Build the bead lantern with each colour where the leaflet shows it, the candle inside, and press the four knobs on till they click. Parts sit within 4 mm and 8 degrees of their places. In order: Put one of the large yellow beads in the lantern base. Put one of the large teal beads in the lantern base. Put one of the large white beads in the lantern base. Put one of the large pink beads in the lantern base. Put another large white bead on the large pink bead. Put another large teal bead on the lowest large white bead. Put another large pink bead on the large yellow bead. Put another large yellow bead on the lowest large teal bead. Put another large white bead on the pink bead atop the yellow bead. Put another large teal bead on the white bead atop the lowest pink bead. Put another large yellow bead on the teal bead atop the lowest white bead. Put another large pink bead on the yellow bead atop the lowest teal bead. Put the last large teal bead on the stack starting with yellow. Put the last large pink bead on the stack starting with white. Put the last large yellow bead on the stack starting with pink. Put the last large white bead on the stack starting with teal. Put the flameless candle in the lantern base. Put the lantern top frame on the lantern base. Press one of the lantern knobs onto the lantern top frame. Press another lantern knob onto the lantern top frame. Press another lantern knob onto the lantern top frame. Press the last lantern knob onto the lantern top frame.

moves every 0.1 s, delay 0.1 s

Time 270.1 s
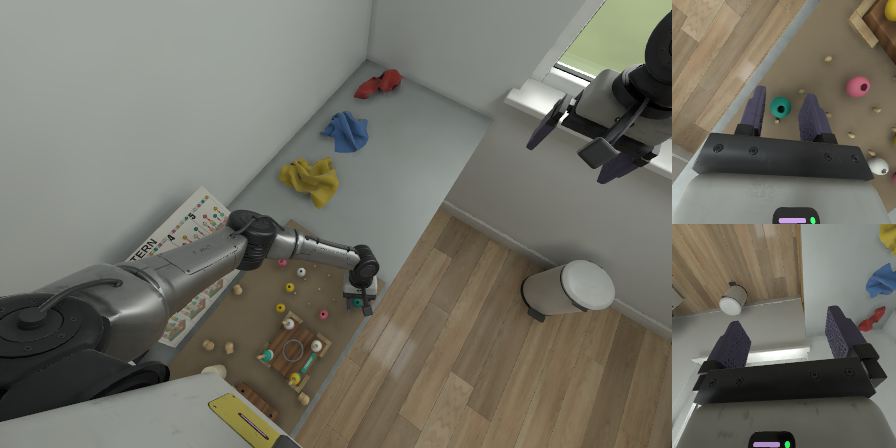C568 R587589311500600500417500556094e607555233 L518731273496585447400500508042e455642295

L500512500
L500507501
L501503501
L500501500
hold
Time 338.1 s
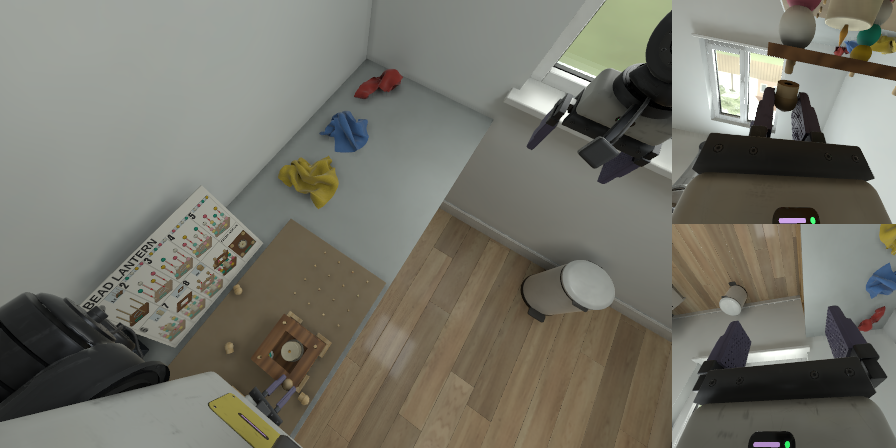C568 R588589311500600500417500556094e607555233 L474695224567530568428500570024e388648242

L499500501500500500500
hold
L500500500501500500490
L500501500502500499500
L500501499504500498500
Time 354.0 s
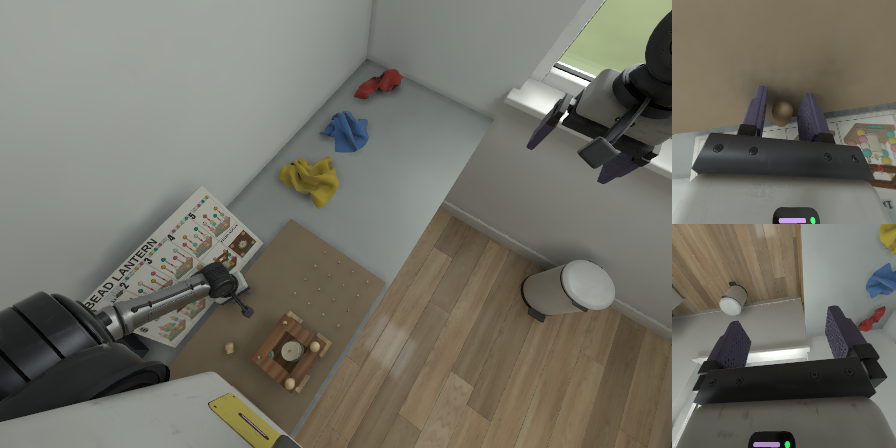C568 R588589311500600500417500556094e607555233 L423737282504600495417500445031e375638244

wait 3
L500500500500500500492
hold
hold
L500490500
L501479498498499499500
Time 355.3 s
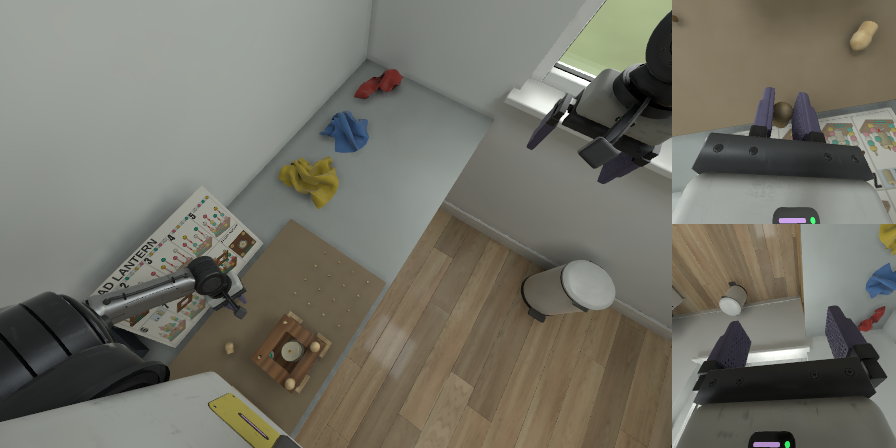C568 R588589311500600500417500556094e607555233 L431717269526590466420500440024e365628246

L530465454468494475500
L529464454469494474500
L529465455469494473500e507508477
L528469457471494474500e513514472
L526475462473495475500
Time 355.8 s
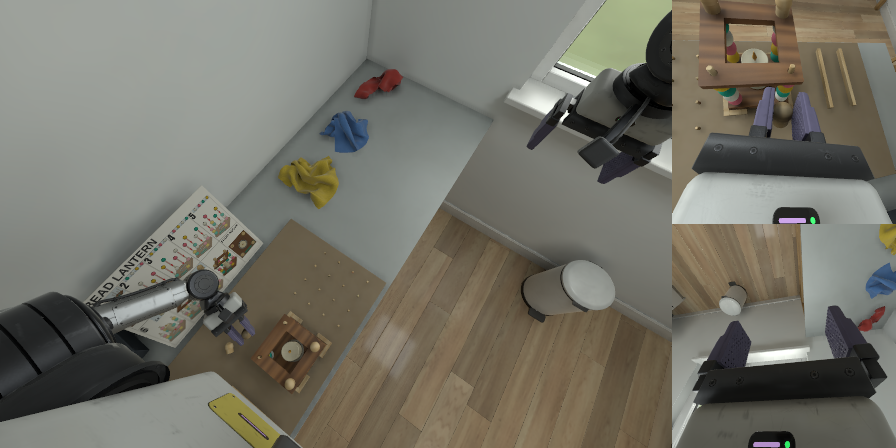C568 R587589311500600500417500556094e607555233 L445700247561545434426500432024e365629240

L519486472480496480500
L512495482487497487500
L506499491
L502500497498500498500
hold
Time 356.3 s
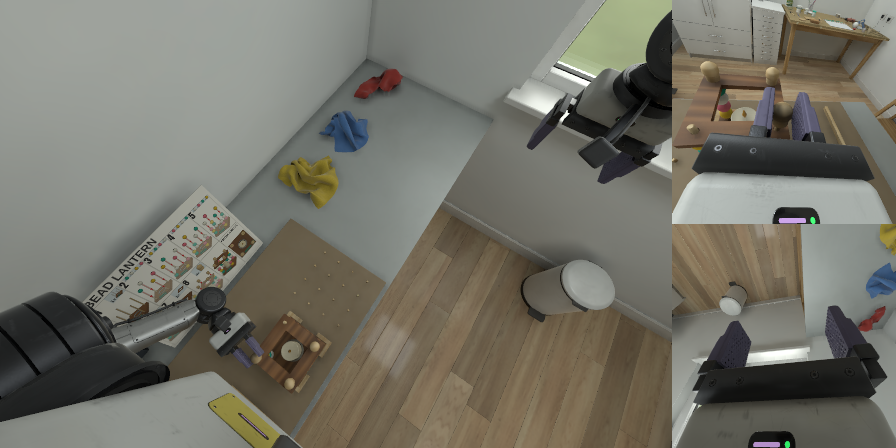C568 R588589311500600500417500556094e607555233 L453694236571509430430500429024e372635231

hold
L501503500500500500490
L501505501
L501506500
L500507500
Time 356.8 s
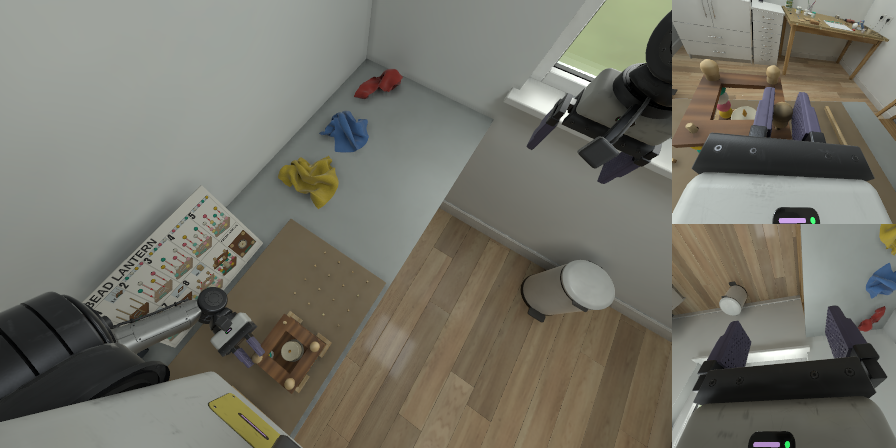C568 R587589311500600500417500556094e607555233 L453696236571509430430500429024e373636231

L500507500
L500507500500500501500
L500507500
L500506500
L500506500
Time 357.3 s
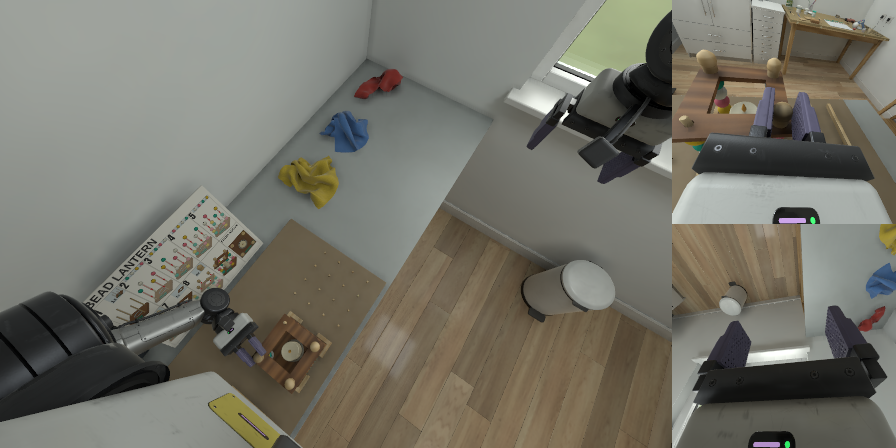C568 R587589311500600500417500556094e607555233 L453699236571508430430500429024e375638231

L500507499
L500507499
hold
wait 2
L500504499
L500502499
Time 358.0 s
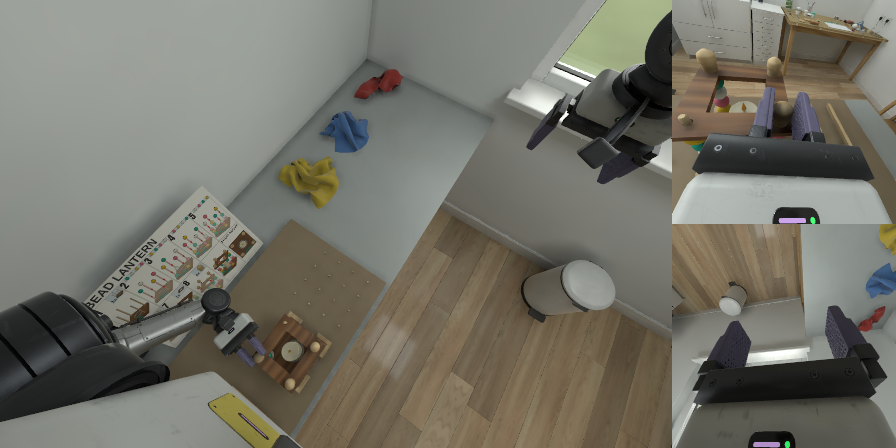C568 R587589311500600500417500556094e607555233 L453700236571507430430500429024e376638231

L500500500
L500499500
hold
L500499500
hold
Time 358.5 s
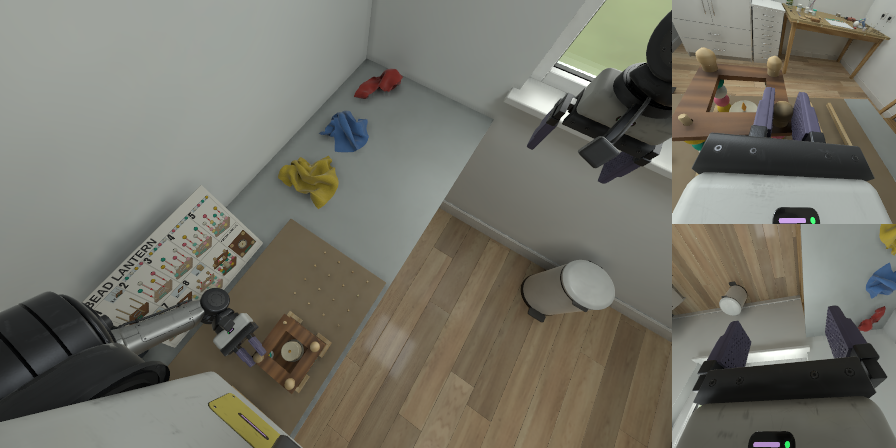C568 R588589311500600500417500556094e607555233 L453699236571509430430500429024e375638231

hold
L500500500500500500512
hold
L500501500
hold
L500500500
hold
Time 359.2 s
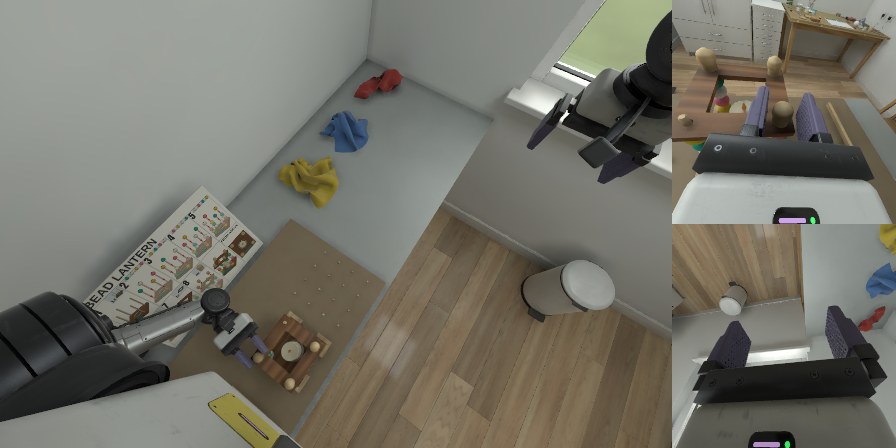C568 R587589311500600500417500556094e607555233 L453700236571509430430500429036e375638231

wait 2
L498491500501501500503
L495481500501502501500
L488477501503505503500
L481481502506509505500
L473503504508513507500
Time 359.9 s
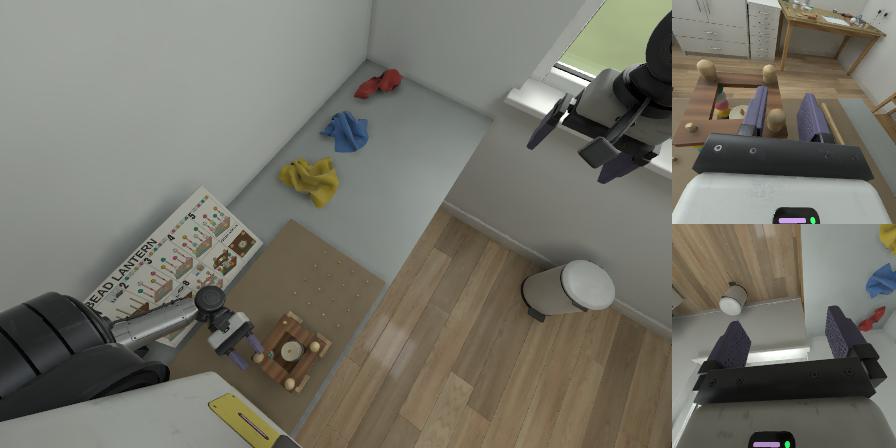C568 R588589311500600500417500556094e607555233 L449692236567514427426500433039e367631234

L467528505510515508500
L464546505511517507500
L463553505512518507500
L464554505513517506500
L467551505512515505500
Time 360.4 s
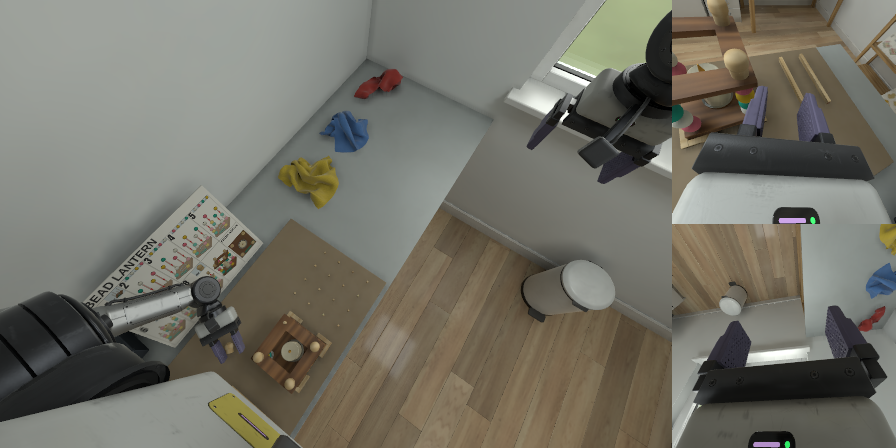C568 R587589311500600500417500556094e607555233 L433708239542535416411500455039e368632244

L475539504510512504500
L484524503507508503500
L492511502504504501500
L498504501
L500501500
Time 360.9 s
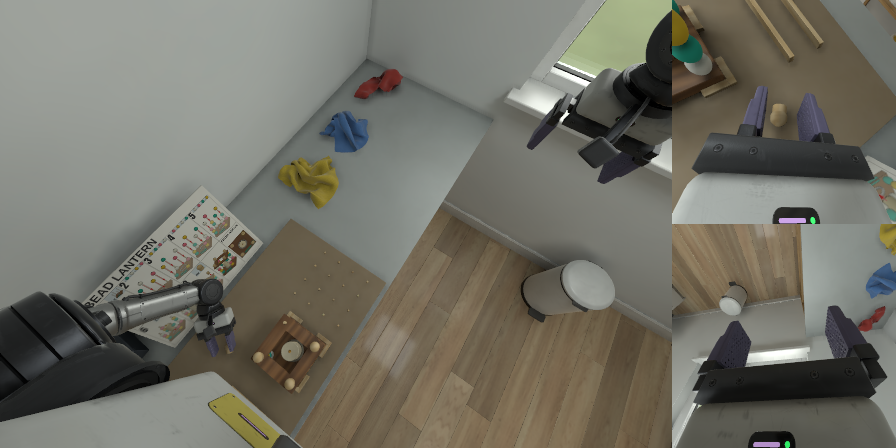C568 R587589311500600500417500556094e607555233 L421726241524550417404500472039e373637248

hold
L500501500
L500507500
L501514499
L501516499
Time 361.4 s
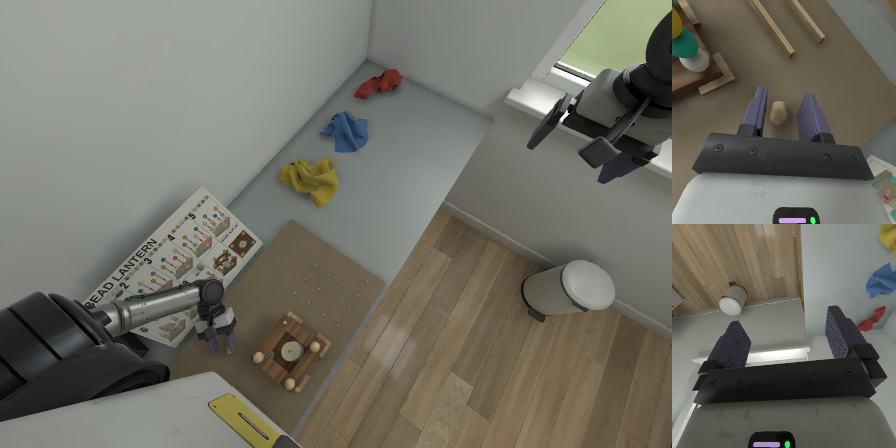C568 R587589311500600500417500556094e607555233 L421729240524550417404500472039e375639248

L501515500500500500479
L500511500
L500507500
hold
L500501500
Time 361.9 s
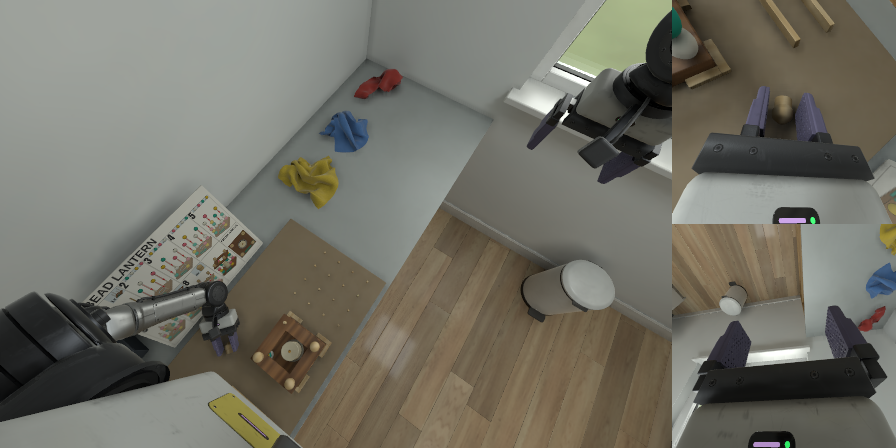C568 R588589311500600500417500556094e607555233 L421735240524550417404500472030e379642248

hold
L500500500
hold
L500500500500500500492
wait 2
L500492500
L501482500
L504471502505502502500
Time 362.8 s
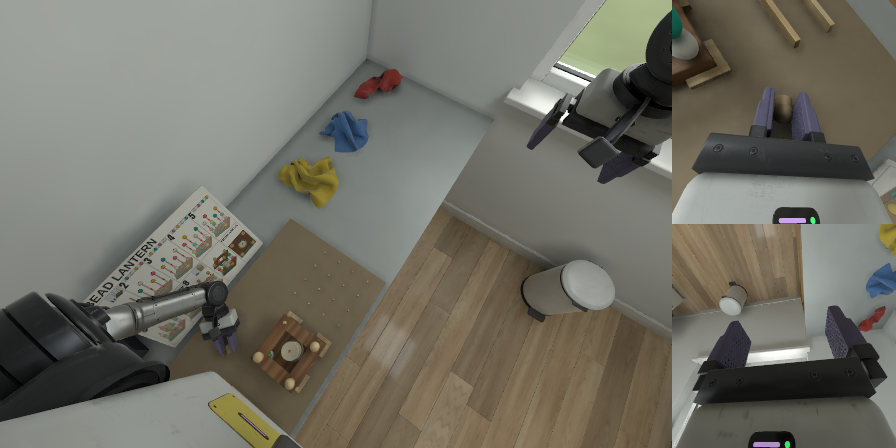C568 R588589311500600500417500556094e607555233 L421733240524550417404500472024e379641248

L511463504510504503500
L520462507518507504500e476476501
L528465509525510505500e483482501
L535467510530512504500e491490501
L537470512533512503500
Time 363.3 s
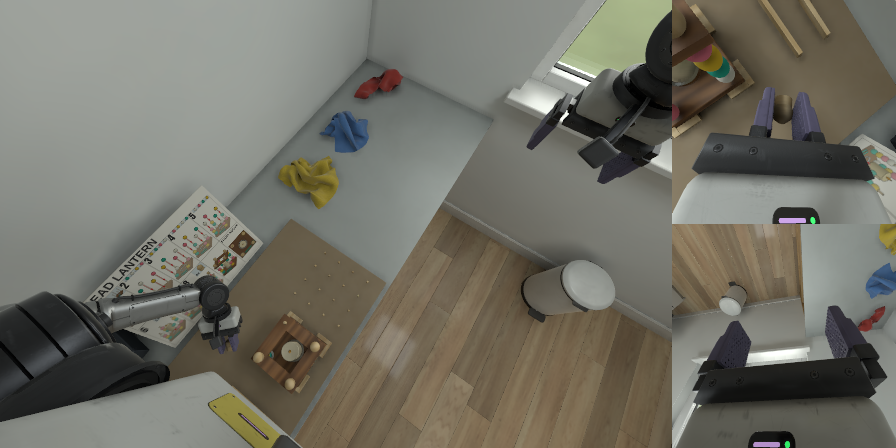C568 R588589311500600500417500556094e607555233 L429715243511572432401499483024e367630248

L538475513534512502500
L538479514535512500500
L538485516535512499500
L539491516534513498500
L539494515532512496500
